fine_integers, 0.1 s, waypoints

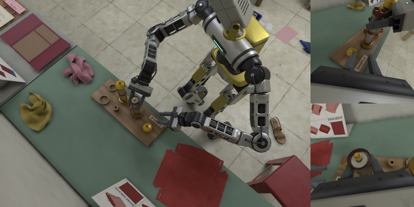R 587 21 138, 67 50 -54, 60 -80 0, 43. L 495 131 114, 60 -61 -53, -71 -70 0, 34. Camera 736 543 1333, -19 -37 -91, -88 47 0
58718,2061,13823,-23959,-7946,-13025,4287,49505,13082,11426,22678,-9501,12620,3445

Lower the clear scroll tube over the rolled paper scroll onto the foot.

58715,2075,13581,-23964,-7945,-13036,3307,49499,13102,11427,22667,-9600,12546,3445
